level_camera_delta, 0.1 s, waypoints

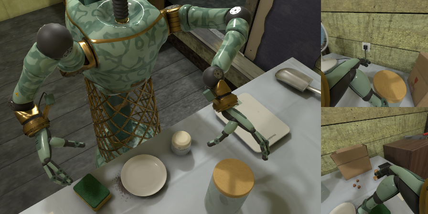R -209 646 359, 81 58 -9, -17 9 -98, 81, tips 13 -10 103, 18 89 104, 3 90 105. L 193 620 369, -21 64 -74, -96 0 28, 81, tips 13 28 92, 18 -106 93, 3 -107 94. Camera 1505, 1 77 64, 100 -1 0

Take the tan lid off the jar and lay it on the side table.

R500500500500500500500 L499506490500500499500t500498501i500502501m500502501
